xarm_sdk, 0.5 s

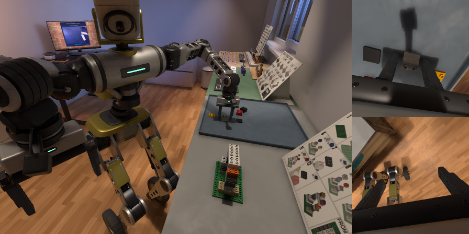R 332 -327 225, 0 0 -100, 0 -100 0, 110. L 253 439 26, 0 0 -100, -85 -53 0, 48. Base. Camera 641 -339 520, -60 61 -51, 71 70 1
right.set_servo_cartesian([331.8, -327.3, 225.2, -180.0, 0.0, 0.0])
right.set_gripper_position(850)
left.set_servo_cartesian([252.6, 438.8, 25.6, -179.9, -0.1, -57.8])
left.set_gripper_position(367)
base.move(0.0, 0.0, 0.0)

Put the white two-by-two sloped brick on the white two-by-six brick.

left.set_servo_cartesian([252.2, 438.5, 24.9, -179.9, 0.0, -58.1])
left.set_gripper_position(116)
